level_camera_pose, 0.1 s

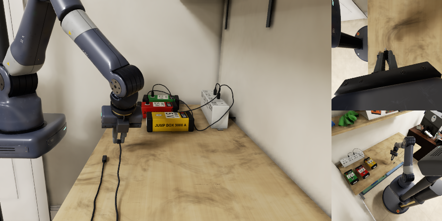R -139 313 744, -19 88 44, 96 7 28, 12. Base. Camera 1223, 1 28 96, 100 -2 0
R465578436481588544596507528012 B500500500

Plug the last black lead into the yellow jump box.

R467573441479596519591512539000
